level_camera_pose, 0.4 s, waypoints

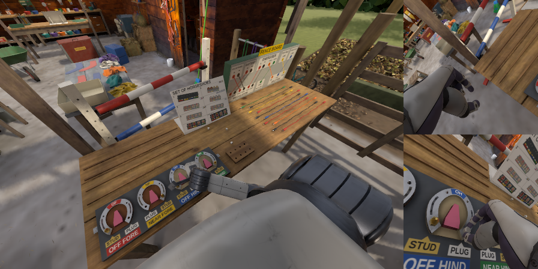R -56 666 299, -1 100 0, -32 0 95, 3, tips 15 34 124, 16 59 125, 7 45 63, -10 42 56, -22 41 51. L -598 376 99, 0 100 0, 23 0 -97, 10, tips 15 -29 125, 15 -65 125, 7 -43 74, -10 -40 66, -21 -39 59. Base. Camera 1573, 0 75 67, 100 0 0
R486667325499600500468500595003t500500500i500500500m500500500r500500500l500500500 L350594275500600500523500403010t500500500i500500500m500500500r500500500l500500500 B500500500

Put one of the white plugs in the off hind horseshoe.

R486667325500600500468500595008t500495500i499504500m500499501 Lt501501500i500501500
